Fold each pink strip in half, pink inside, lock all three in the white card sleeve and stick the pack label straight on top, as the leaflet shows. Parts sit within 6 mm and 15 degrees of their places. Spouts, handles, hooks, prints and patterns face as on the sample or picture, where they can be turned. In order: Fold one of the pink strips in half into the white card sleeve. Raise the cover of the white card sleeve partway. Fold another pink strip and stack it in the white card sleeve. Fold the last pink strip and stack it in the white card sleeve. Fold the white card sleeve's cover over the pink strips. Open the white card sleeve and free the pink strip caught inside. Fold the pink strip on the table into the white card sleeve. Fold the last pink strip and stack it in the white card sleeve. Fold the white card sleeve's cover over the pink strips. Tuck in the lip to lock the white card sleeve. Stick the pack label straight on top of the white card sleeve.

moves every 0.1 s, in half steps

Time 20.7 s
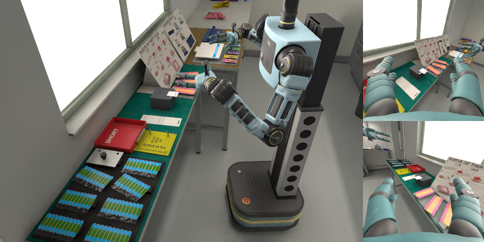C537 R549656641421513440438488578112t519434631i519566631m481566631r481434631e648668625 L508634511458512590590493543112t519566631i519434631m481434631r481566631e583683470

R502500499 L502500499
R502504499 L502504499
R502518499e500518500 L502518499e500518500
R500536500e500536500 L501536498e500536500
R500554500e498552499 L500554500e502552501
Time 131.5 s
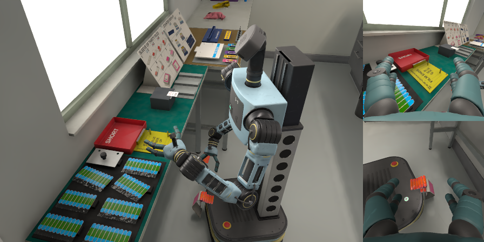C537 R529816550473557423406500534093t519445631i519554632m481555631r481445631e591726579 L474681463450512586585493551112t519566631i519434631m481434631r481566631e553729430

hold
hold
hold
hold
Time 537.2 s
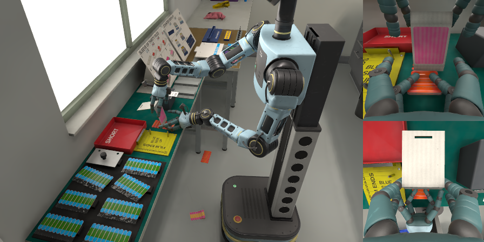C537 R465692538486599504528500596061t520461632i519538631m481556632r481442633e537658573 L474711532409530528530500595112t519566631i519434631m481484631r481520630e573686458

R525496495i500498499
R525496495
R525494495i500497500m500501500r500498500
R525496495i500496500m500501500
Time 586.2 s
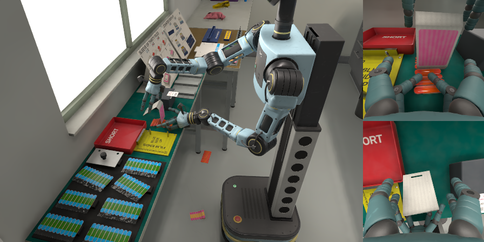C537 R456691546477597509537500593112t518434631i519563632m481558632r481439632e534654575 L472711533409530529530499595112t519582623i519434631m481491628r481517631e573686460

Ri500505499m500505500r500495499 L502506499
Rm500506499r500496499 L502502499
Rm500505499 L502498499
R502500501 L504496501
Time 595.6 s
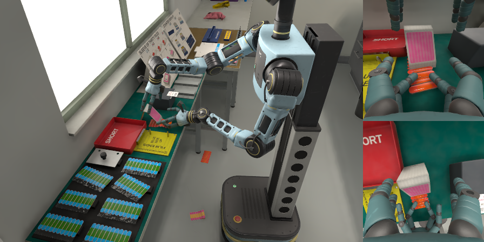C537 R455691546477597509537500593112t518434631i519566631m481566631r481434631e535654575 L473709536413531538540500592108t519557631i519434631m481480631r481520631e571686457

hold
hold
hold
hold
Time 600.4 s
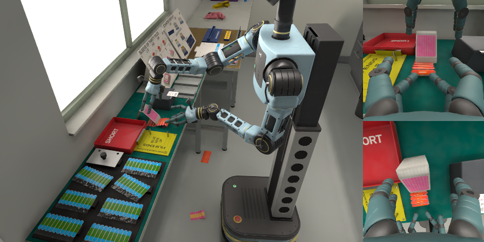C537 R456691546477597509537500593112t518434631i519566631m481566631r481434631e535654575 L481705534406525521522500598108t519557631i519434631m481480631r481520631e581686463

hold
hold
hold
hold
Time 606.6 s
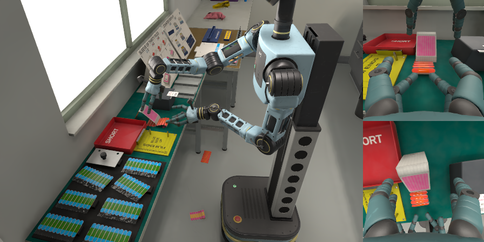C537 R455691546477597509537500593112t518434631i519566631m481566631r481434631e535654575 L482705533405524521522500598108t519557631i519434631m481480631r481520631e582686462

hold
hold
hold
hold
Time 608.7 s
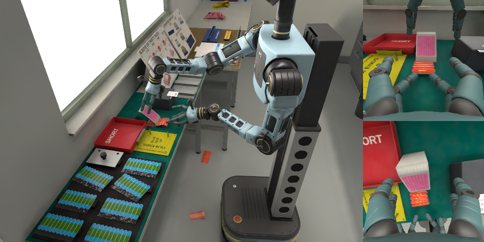C537 R455691546477597509537500593112t518434631i519566631m481566631r481434631e535654575 L482705533405524521522500598108t519557631i519434631m481480631r481520631e582686462

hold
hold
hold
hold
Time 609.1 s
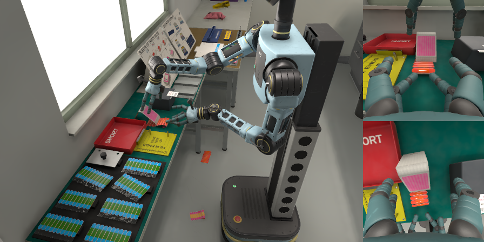C537 R455691546477597509537500593112t518434631i519566631m481566631r481434631e535654575 L482705533405524521522500598108t519557631i519434631m481480631r481520631e582686462

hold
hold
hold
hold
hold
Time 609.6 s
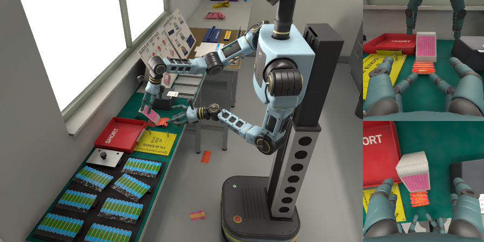C537 R455691546477597509537500593112t518434631i519566631m481566631r481434631e535654575 L482705533405524521522500598108t519557631i519434631m481480631r481520631e582686462

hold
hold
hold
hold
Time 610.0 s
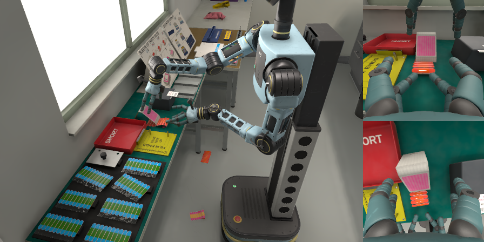C537 R455691546477597509537500593112t518434631i519566631m481566631r481434631e535654575 L482705533405524521522500598108t519557631i519434631m481480631r481520631e582686462

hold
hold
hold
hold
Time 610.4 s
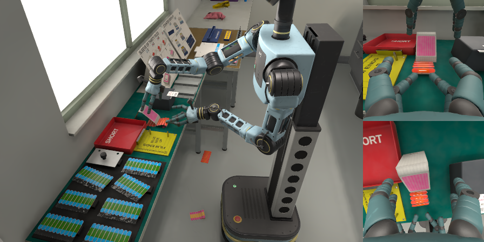C537 R455691546477597509537500593112t518434631i519566631m481566631r481434631e535654575 L482705533405524521522500598108t519557631i519434631m481480631r481520631e582686462

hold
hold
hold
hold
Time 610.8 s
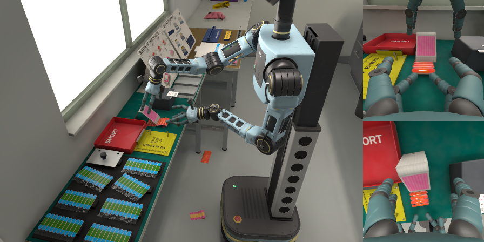C537 R455691546477597509537500593112t518434631i519566631m481566631r481434631e535654575 L482705533405524521522500598108t519557631i519434631m481480631r481520631e582686462

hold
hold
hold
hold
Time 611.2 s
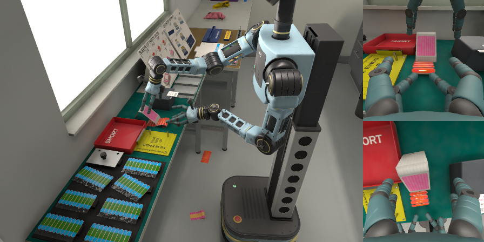C537 R455691546477597509537500593112t518434631i519566631m481566631r481434631e535654575 L482705533405524521522500598108t519557631i519434631m481480631r481520631e582686462

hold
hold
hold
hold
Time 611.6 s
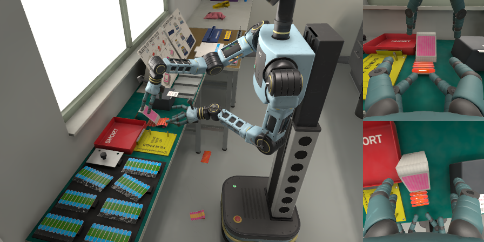C537 R455691546477597509537500593112t518434631i519566631m481566631r481434631e535654575 L482705533405524521522500598108t519557631i519434631m481480631r481520631e582686462

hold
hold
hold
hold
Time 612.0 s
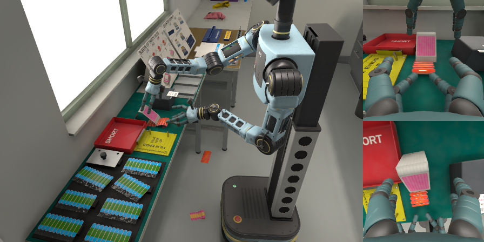C537 R455691546477597509537500593112t518434631i519566631m481566631r481434631e535654575 L482705533405524521522500598108t519557631i519434631m481480631r481520631e582686462

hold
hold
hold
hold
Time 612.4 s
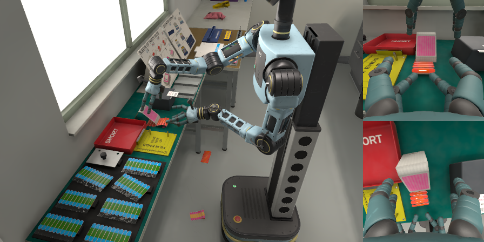C537 R455691546477597509537500593112t518434631i519566631m481566631r481434631e535654575 L482705533405524521522500598108t519557631i519434631m481480631r481520631e582686462

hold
R486498498502494507500
R472498496504488514500
R458500494507484519500
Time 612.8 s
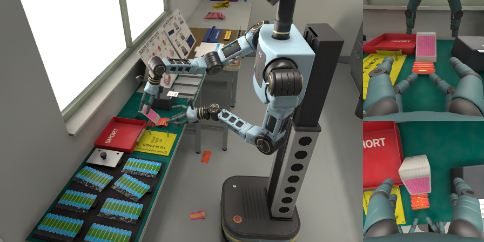C537 R452691546473596509534500594112t518434631i519566631m481566631r481434631e534654575 L482705534405524521522500598108t519557631i519434631m481480631r481520631e582686462

R452504494508482521500
R456508495508484521500
R461514499506488521500
R466516500503490518500
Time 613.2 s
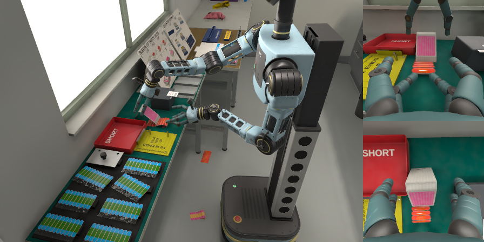C537 R444693545462592511526500597112t518434631i519566631m481566631r481434631e533652574 L482705533405524521522500598108t519557631i519434631m481480631r481520631e582686462

R470518501502492515500
R474518503503494511500
R479516502503496511500
R485510502
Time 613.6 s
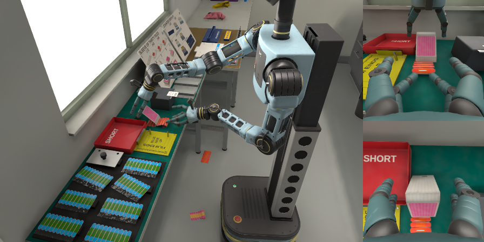C537 R440696545456589510522500597112t518434631i519566631m481566631r481434631e533652573 L482705534405524521522500598108t519557631i519434631m481480631r481520631e582686462

R494504500501498504500
hold
hold
hold
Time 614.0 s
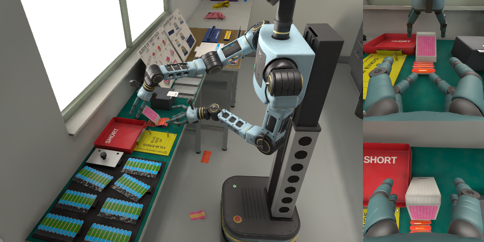C537 R439697545454588510522500598112t518434631i519566631m481566631r481434631e533652573 L482705533405524521522500598108t519557631i519434631m481480631r481520631e582686462

hold
hold
R504498501
hold
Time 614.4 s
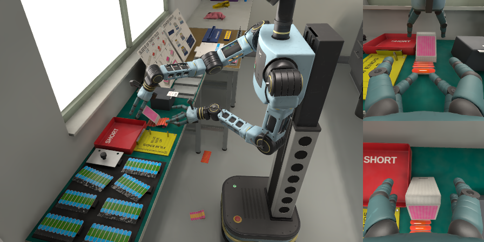C537 R439697545454588510522500598112t518434631i519566631m481566631r481434631e533652573 L482705533405524521522500598108t519557631i519434631m481480631r481520631e582686462

hold
hold
hold
Ri500499499m500500499r500502500
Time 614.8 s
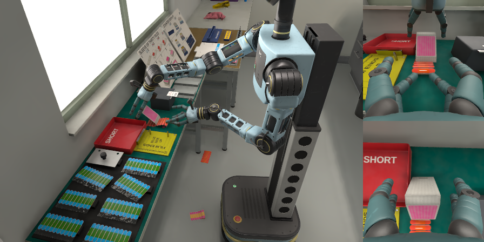C537 R439697546454588510522500598112t518434631i519566631m481566631r481434631e533652573 L482705533405524521522500598108t519557631i519434631m481480631r481520631e582686462

Rt500504500i500498500m500498500r500503500
Rt500515504i500487504m500491503r500510503
R504498499t500520505i500487504m500489503r500511503
Rt500520504i500487504m500490503r500511503
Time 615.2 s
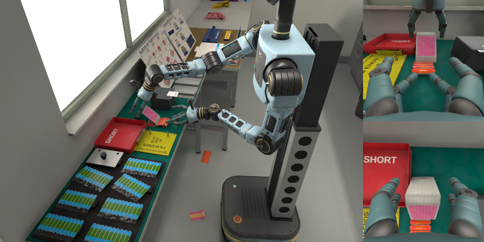C537 R439697545454588510522500598091t518449635i519556634m481558633r481443633e533653573 L482705533405524521522500598108t519557631i519434631m481480631r481520631e582686462

Rt500514501i500487502m500493501
R502498501t500509499i500490501m500495500r500506500
Rt500508498i500492501m500495500
Rt500508498i500493500m500495500r500504500
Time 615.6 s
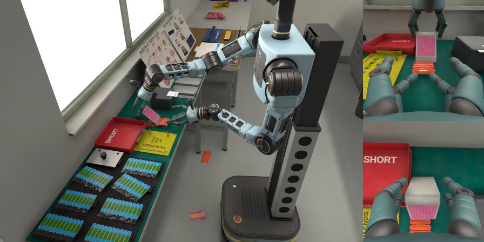C537 R439697546454588510522500598067t518462635i519545635m481551634r481450634e534653573 L482705533405524521522500598108t519557631i519434631m481480631r481520631e582686462

Rt500509498i500494500m500495500r500505500
Rt500509497m500495500r500505500
Ri500495500m500495500
Ri500496499m500495499r500504499
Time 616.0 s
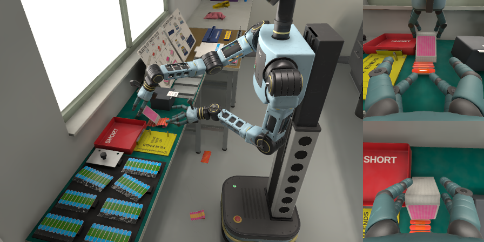C537 R439697546454588510522500598053t518472632i519540635m481547634r481454634e534653573 L482705533405524521522500598108t519557631i519434631m481480631r481520631e582686462

Ri500496499m500495499r500504499
Ri500496499m500496499r500504499
Ri500496499m500495499r500505499
R509492499499500498500i500496499m500495499r500505499
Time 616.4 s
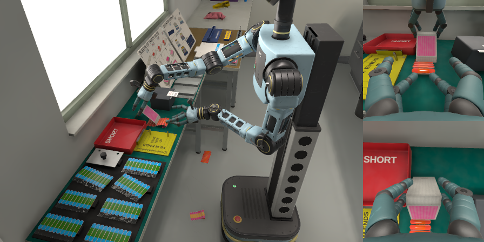C537 R439696546454588510522500598046t518473631i519535634m481541633r481459633e534653573 L482705533405524521522500598108t519557631i519434631m481480631r481520631e582686462

R518484495498500493500i500496499m500495499r500505499
R529474494497500489500i500496499m500494499r500505499
R535470494498500485500i500496499m500492499r500507499
R538468493496500484500i500496498m500492499r500508499
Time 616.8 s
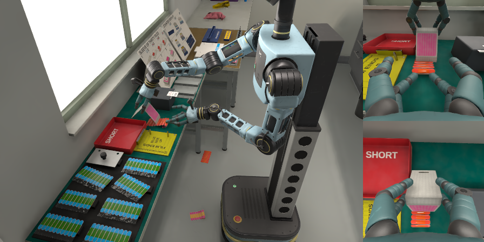C537 R443693545459591509522500598043t518473631i519531633m481539632r481461632e534653574 L482705533405524521522500598108t519557631i519434631m481480631r481520631e582686462

R538466491496500484500r500510499
R538466491498500487500i500497498r500512499
R540466491499500489500r500512499e499498510
R540466491499500491500
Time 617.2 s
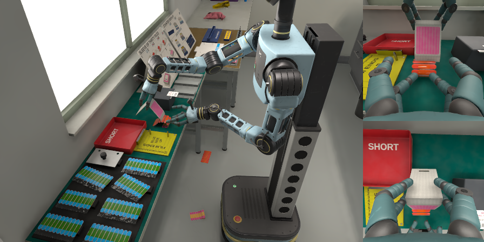C537 R450687543466594508521500598039t518473631i519527631m481540631r481463632e534653575 L482705533405524521522500598108t519557631i519434631m481480631r481520631e582686462

R540466491
R540466491499500496500
R538462493499500496500
R531458493
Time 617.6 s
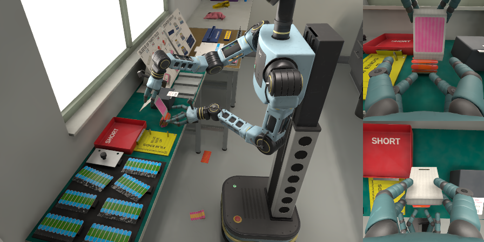C537 R456682542468595507521500598038t518473631i519527631m481540631r481463632e535654577 L482705534405524521522500598108t519557631i519434631m481480631r481520631e582686462

R525452495
R518450495
R516448496
R514448496
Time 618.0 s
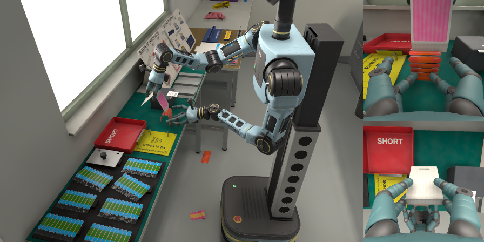C537 R459673541469595507521500598038t518473631i519527631m481540631r481463632e534653577 L482705533405524521522500598108t519557631i519434631m481480631r481520631e582686462

R514448496
R511450497
R511456497
R509468499
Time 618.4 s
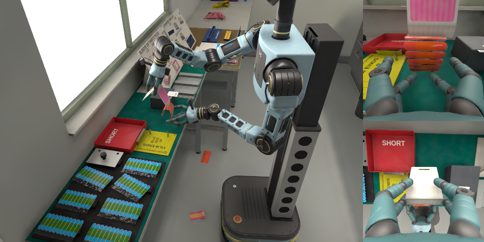C537 R461665541469595507521500598038t518473631i519527631m481540631r481463632e532650576 L482705533405524521522500598108t519557631i519434631m481480631r481520631e582686462

hold
hold
R502496499
hold
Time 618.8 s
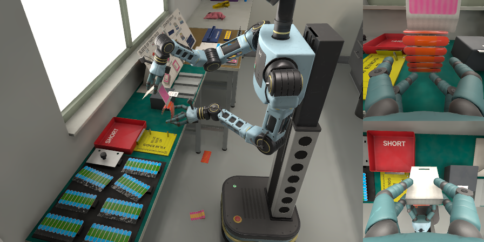C537 R461664541469595507521500598038t518473631i519527631m481540631r481463632e532649576 L482705534405524521522500598108t519557631i519434631m481480631r481520631e582686462

hold
hold
hold
hold
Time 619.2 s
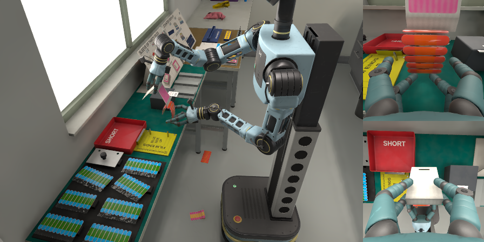C537 R461664541469595507521500598038t518473631i519527631m481540631r481463632e532649576 L482705533405524521522500598108t519557631i519434631m481480631r481520631e582686462

hold
hold
hold
hold
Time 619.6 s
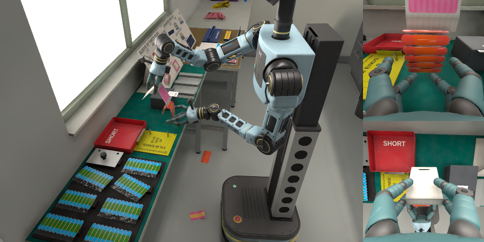C537 R461664541469595507521500598038t518473631i519527631m481540631r481463632e532649576 L482705533405524521522500598108t519557631i519434631m481480631r481520631e582686462

R489498495500488500500
R474498488500476500500
R464500481500462500500
R461500476500456500500
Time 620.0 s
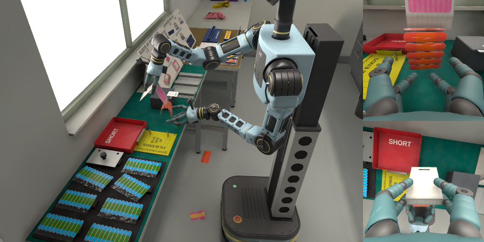C537 R457664539469595503507500600038t518473631i519527631m481540631r481463632e531647575 L482705533405524521522500598108t519557631i519434631m481480631r481520631e582686462

R468500474500452500500
R475498472500450500500e489472497
R484498470499450502500
R490498472499450502500
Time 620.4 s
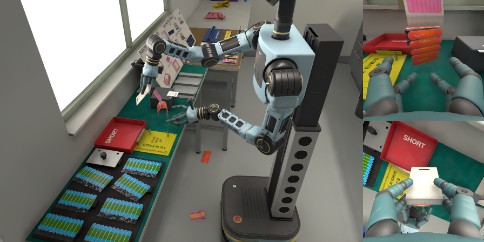C537 R452664534470595494479499598038t518473631i519527631m481540631r481463632e529643574 L482705533405524521522500598108t519557631i519434631m481480631r481520631e582686462

R496500472498450501500
R502500471498448499500
R509502471498450499500
R513500472500450500500
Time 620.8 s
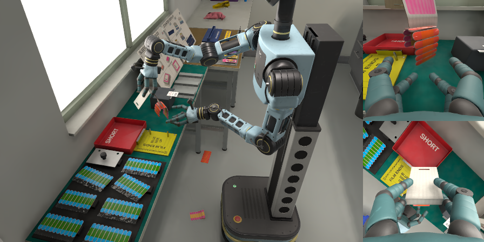C537 R452665529473595485451500587038t518473631i519527631m481540631r481463632e528641573 L482705533405524521522500598108t519557631i519434631m481480631r481520631e582687462

R516500474499450502500
R518500474500450500500
R522502475500450500500
R526502477500450500500
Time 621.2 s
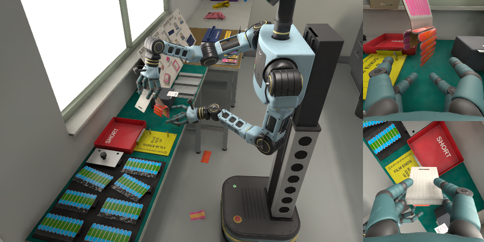C537 R455665525478595479431500572038t518473631i519527631m481540631r481463632e528641573 L482705533405524521522500598108t519557631i519434631m481480631r481520631e582687462

R529502480500450500500
R531502482498450499500
R532502483498450499500
R532502485500450500500
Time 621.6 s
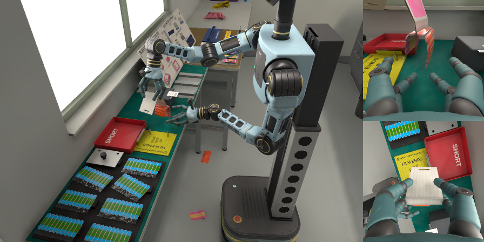C537 R460665521485595473413500549038t518473631i519527631m481540631r481463632e528642573 L482705533405524521522500598108t519557631i519434631m481480631r481520631e582687462

R531502487500454500500
R528502490500460500500
R521500494500474500500
hold
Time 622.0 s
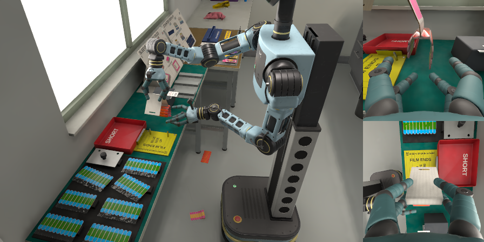C537 R464666519491595470404499527038t518473631i519527631m481540631r481463632e529643574 L482705533405524521522500598108t519557631i519434631m481480631r481520631e582687462

hold
R502500499501498498500
hold
hold
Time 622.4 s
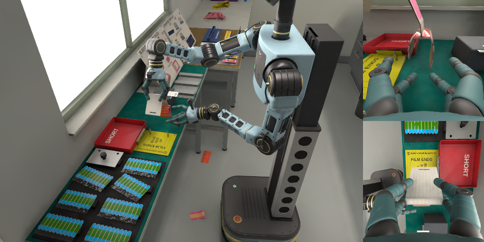C537 R465666519492595470403500525038t518473631i519527631m481540631r481463632e529642574 L482705533405524521522500598108t519557631i519434631m481480631r481520631e582687462

hold
hold
L507492504501500502500t500494500i500506499m500504500r500496500
L512484508503502505500t500487500i500512499
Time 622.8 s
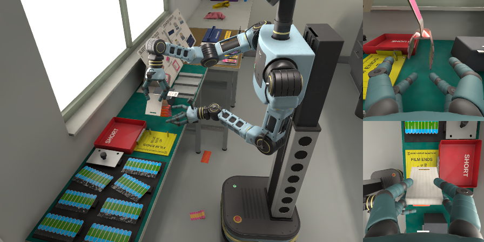C537 R465666519493595470403500525038t518473631i519527631m481540631r481463632e528642574 L482704534405524521522500598102t519555631i519436632m481482631r481519631e582687462

L517478512502504507500m500504500r500496500
L519476512501504509500t500488500i500511500
L518476510501504509500t500488500i500512500e500500492
L516478509501504509500t500488500i500513500e499500491
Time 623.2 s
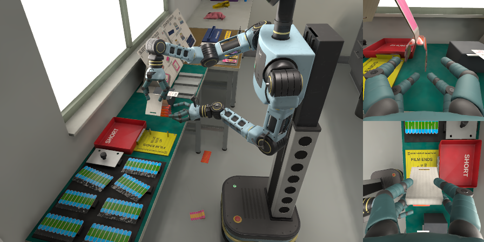C537 R465666519493595470403500525038t518473631i519527631m481540631r481463632e529642574 L485701536405520524524500597077t519541631i519448631m481485631r481516631e584687462

R502498501 L511484505t500488500i500512500
Lt500488500i500512500
Lt500488500i500512500
Lt500488500i500512500
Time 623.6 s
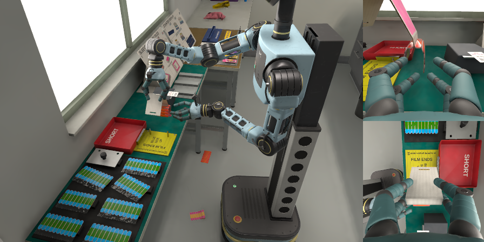C537 R464666519493595470403500525038t518473631i519527631m481540631r481463632e528642574 L486699536405517525525500597045t519525631i519464631m481485631r481516631e584687461

Lt500489500i500512500
Lt500495500i500512500
Lt500496500i500512500
Lt500498500i500512500
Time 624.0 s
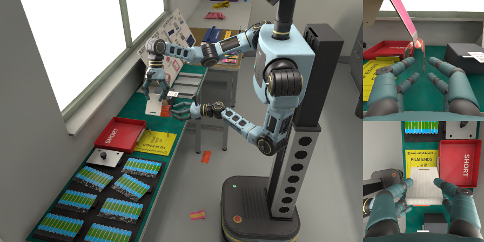C537 R464666519493595470403500525038t518473631i519527631m481540631r481463632e528642574 L486699536405517525525500597026t519517631i519475631m481485631r481516631e584687461

Lt500497499i500502499m500503499r500497499
Lt500493498i500506498m500510497r500490497
Lt500499500i500502500m500501500r500499500
Lt500496499i500510498m500506498r500494498
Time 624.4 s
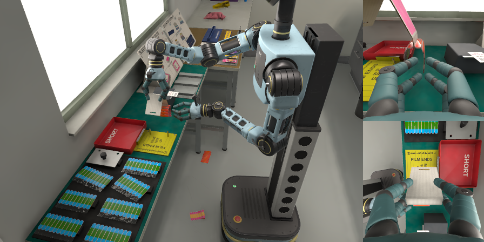C537 R464666519493595470403500525038t518473631i519527631m481540631r481463632e528642574 L486699536405517525525500597014t519512630i519482630m481490629r481510629e584687461

Lt500503501i500503501m500495502r500505502
hold
hold
L502498501t500506501i500495501m500493501r500507501
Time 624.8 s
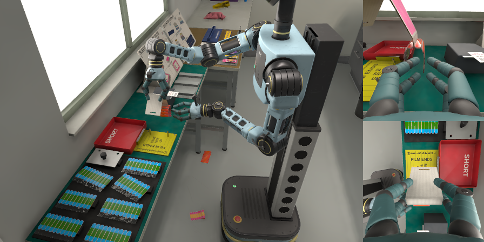C537 R464666519493595470403500525038t518473631i519527631m481540631r481463632e528642574 L486699536405517525525500597013t519514631i519485631m481486631r481514631e584687461

L501498502r500505500
Lt500504500i500496500
L501500504
hold
